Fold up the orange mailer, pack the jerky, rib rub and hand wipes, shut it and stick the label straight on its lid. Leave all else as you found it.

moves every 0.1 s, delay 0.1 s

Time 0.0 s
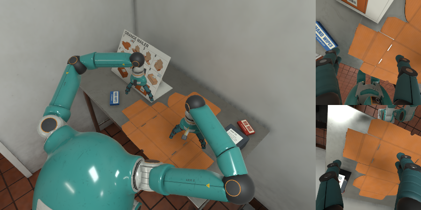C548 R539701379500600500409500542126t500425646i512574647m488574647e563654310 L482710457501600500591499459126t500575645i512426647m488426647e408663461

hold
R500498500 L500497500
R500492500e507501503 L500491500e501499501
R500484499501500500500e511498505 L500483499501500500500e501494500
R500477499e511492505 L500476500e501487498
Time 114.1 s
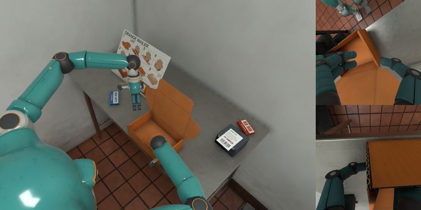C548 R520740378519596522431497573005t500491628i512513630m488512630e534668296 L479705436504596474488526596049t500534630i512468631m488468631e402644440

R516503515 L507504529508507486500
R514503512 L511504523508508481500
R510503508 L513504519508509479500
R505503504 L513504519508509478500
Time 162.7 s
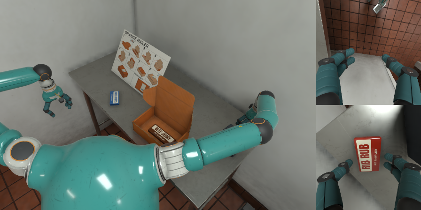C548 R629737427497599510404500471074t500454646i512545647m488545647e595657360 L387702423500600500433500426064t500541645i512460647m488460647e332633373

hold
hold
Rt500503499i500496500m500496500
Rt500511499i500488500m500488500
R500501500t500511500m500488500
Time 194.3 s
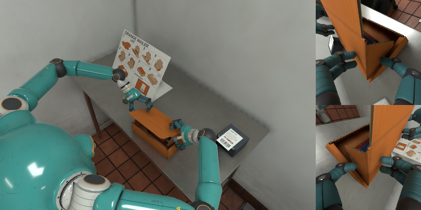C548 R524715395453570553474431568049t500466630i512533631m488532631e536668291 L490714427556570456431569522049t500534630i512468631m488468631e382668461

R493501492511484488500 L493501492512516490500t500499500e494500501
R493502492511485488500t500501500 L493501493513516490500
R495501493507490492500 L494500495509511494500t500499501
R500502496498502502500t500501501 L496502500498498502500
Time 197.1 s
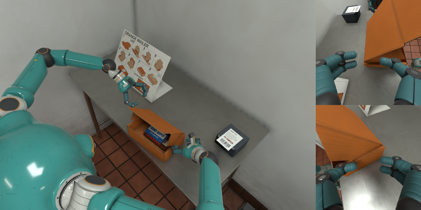C548 R534719383473563573595506530047t500467629i512532630m488532631e530654274 L487694437570562465437531429048t500533629i512468631m488468631e371652463

R501500493502511502500 L511451494507504491500
R500501496 L517454490502502497500
R500501499 L522461484499501501500
L529471477498500501500
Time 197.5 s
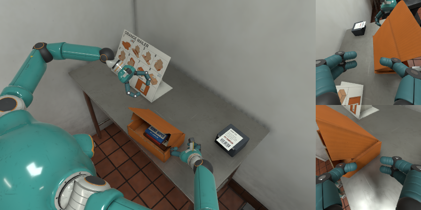C548 R534718381479561576598508521047t500467629i512532630m488532631e529652270 L494674432573559465436539433048t500533629i512468631m488468631e376644461

L534484471e538486491
L538494467e542487488
L540499464e544490484
L541499464500500500500e544492480
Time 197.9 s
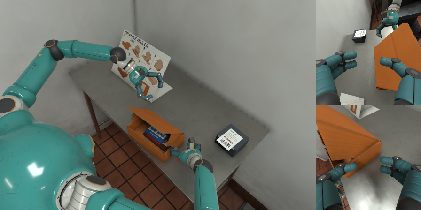C548 R534718381479561576597508521047t500467629i512532630m488532631e529652271 L510670418572559464436538433048t500533629i512468631m488468631e394639456

L537501467e540494479
L528502475
L518500484
L508500493
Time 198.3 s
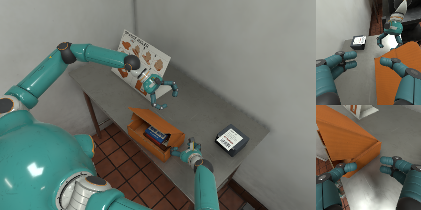C548 R535718381479561576597508521047t500467629i512532630m488532631e529652271 L523670406572560464436537433048t500533629i512468631m488468631e408638448

L502500498
hold
hold
hold
Re500505499
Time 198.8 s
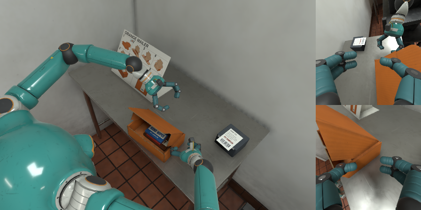C548 R534718381479561576597508521047t500467629i512532630m488532631e529652271 L523670406572559464436537433048t500533629i512468631m488468631e408638448

Re499510496
Re499512496
Re499512496
Re499515496
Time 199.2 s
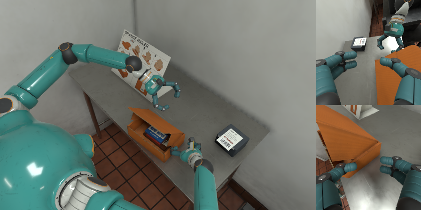C548 R534719381479561576597508521047t500467629i512532630m488532631e528657269 L523671406572559464436537433048t500533629i512468631m488468631e408638448

Re498515494
R501498500e497515493
Re498520496
R501499500e497521496
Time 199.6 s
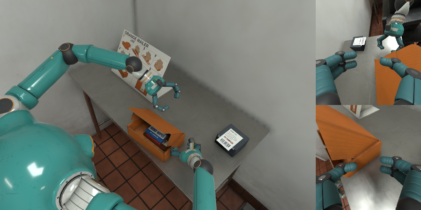C548 R534718381479561576597507521047t500467629i512532630m488532631e528664267 L523670406572559464436537433048t500533629i512468631m488468631e408637448

Re496524495
R501500500500501500500e495525495
Re495527497
R500500500e494530499
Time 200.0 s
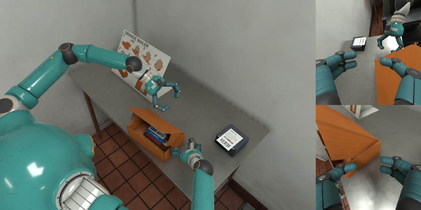C548 R534718381479561576598508521047t500467629i512532630m488532631e526675265 L523670406572559464436537433048t500533629i512468631m488468631e408638448

R499501499500502501500e493527498
R497502499501506502500e493515495
R494505498501511503500
R491506498501515504500
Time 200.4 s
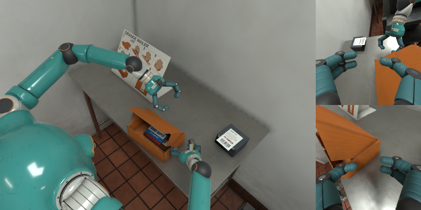C548 R533719381484560579599510512047t500467629i512532630m488532631e523682262 L523670406572559464436537433048t500533629i512468631m488468631e408638448

R489508497501518505500 L497509495500499500500
R488508497502519506500e494495489 L492524487499498501500
R490508498502515505500e493508493 L488531481499498502500
R494509500501509503500e495513497 L485529479499498501500
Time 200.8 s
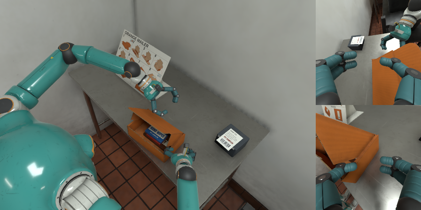C548 R529723379500558582598518487047t500467629i512532630m488532631e520680258 L520679401572560466437536431048t500533629i512468631m488468631e408637448

R498510501 L483522479501499499500
R499511500500501501500 L481517479503500497500
R500513499t500499502 L481515479505500496500
L483517480507500495500t500501500e499520507
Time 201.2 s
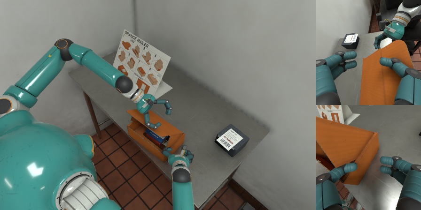C548 R528724380501556583597520485047t500468627i512532630m488532631e519683258 L512687392575558469440542432046t500531629i512468631m488468631e406632448

L487519484508500493500t500503501e500537511
Rt500499504 L492522490510500491500t500505501e502542510
L497524495511500490500t500506502
L503523502511500491500t500506502
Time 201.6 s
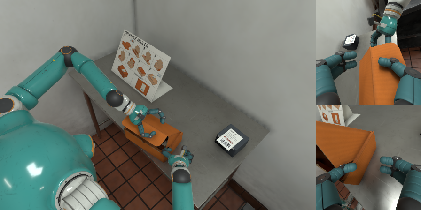C548 R528724380501556583597521485047t500467628i512532630m488532631e519682258 L508695387582552476445558439046t500531629i512468631m488468631e407648451

Rt500499504 L507521508508499493500t500505501
Rt500499505 L510521512503499497500t500505502
R501511500497497498500t500498505 L510521512497499503500
R501511502496489496500 L509519511492499508500t500505502
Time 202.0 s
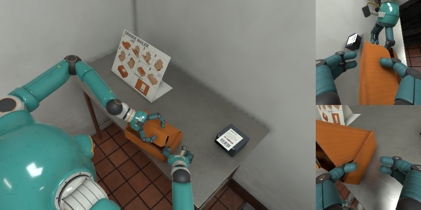C548 R528724380500556583597521486047t500468629i512532630m488532631e520681258 L510702389584550478447562442050t500535629i512468631m488468631e407656452

R502511504496483494500 L507517509489499511500e504487496
R502511505496481493500 L505516507488499511500t500500501e506482495
R502510505497481492500 L503515505491499509500t500498501e505489496
R501511504498481492500t500498504 L501516502498499503500t500497500m500501500e501508500
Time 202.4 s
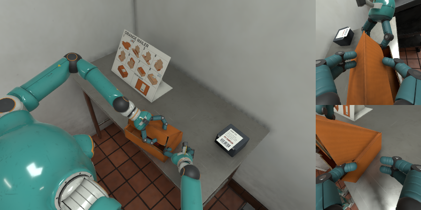C548 R528724382483559579598513512047t500467629i512532630m488532631e524680263 L511709390576558469440543433055t500538631i512468631m488464631e409651450

R500511504499480492500 L499517501503500498500t500496500m500504500e498522503
R499511505499480493500 L498518500503500497500t500496500m500506499
R499511504499480492500 L498512499502499498500t500494499m500507499
R498511504500480492500t500497503 L497509497500499501500m500508499
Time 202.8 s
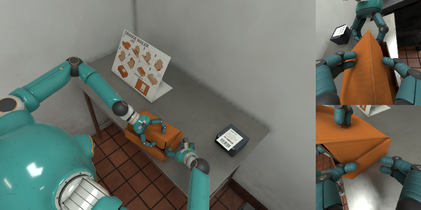C548 R527723384465561571591505540047t500467630i512532630m488532631e526686271 L510714389578556472442548435054t500537632i512468631m488463631e408660451

R498510504501482493500 L493509497499499504500t500494499m500509499
R496506504501485494500 L487508495499497507500t500494499m500510499
R496504503501490495500 L482508496500496509500m500511498
L481509499500496510500m500510498
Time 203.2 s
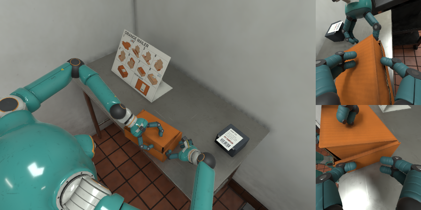C548 R526726385455564563581499559050t500465632i512532630m488532631e528689278 L504717387574562474440543433046t500532631i512468631m488468631e408659451

R499500501501499499500t500500499 L483512500501497508500t500501500
Rt500501498 L487514500502498505500t500502499
Rt500501498 L491514500503498503500m500503499e501505499
Rt500501498 L493514500503499501500m500501499e502507498
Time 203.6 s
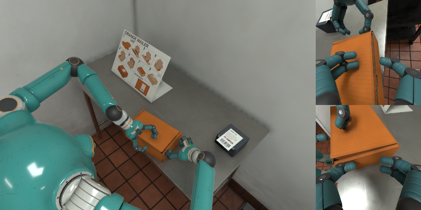C548 R526725385455564563580498560049t500466631i512532630m488532631e528689278 L498722387569569479439540432045t500532630i512468631m488473630e408659451

Rt500501499 L495512499503499500500
Rt500501499 L497508500502499500500m500499500
hold
Lm500500501
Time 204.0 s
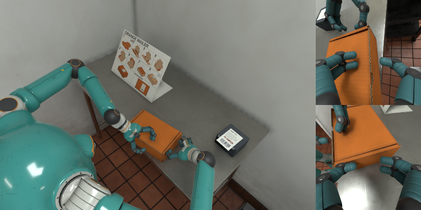C548 R526725385455564563580497560048t500467630i512532630m488532631e528689278 L497724386570569482440543433047t500533630i512468631m488469629e409660451

hold
Lm500500501
R500500500t500502500i500498500m500497500 L500503502
R502496498t500510500i500489500m500489500 L500498502m500500502
R506491495t500511500i500488500m500488500 L501490502
R510485492500500499500t500506500m500493500 L503478503500500500500m500500501
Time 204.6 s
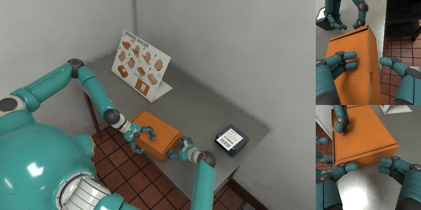C548 R527723384455564563580498560033t500474630i512524630m488524631e528688277 L497723387570569482440543433047t500533629i512468631m488469631e409659451

R513480490500501498500t500502500m500495500 L504471506502500501500m500499500e500467498
R519483493501502492500t500501500 L510470517506500505500
R526491498503504485500 L518474530511500508500
R530496501504505480500t500503500 L522475537514501509500
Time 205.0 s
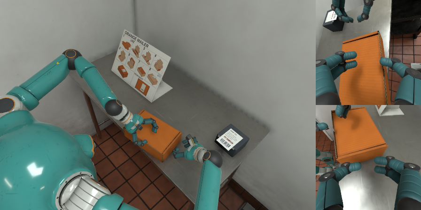C548 R536717382466567566581486557026t500477630i512520630m488520631e528682274 L501710394565575489437545437047t500533629i512468631m488468631e410641448

R532498502504506478500t500501499i500498500m500498499 L522475538515501510500
R532499502504506477500t500501500i500499501m500499500 L522474537514500510500
R531500502504506477500t500502499i500499500m500498499 L522475536514500510500
R532500503504507477500t500502500m500501500 L521476536515501510500
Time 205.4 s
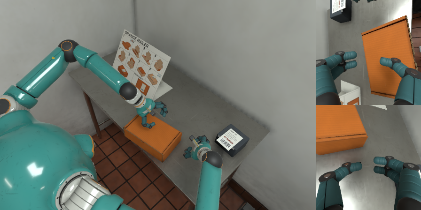C548 R551716383495569572576455548023t500478629i512519631m488518630e528678270 L511699412553585506429548448048t500533629i512468631m488468631e415629440

R532500503504507477500m500501500 L521477536515501510500
R532500502504507477500i500501500 L518481530512501508500
R532500502504506476500 L513485522509500506500
R531500503504506476500 L507492513506500503500e508497490
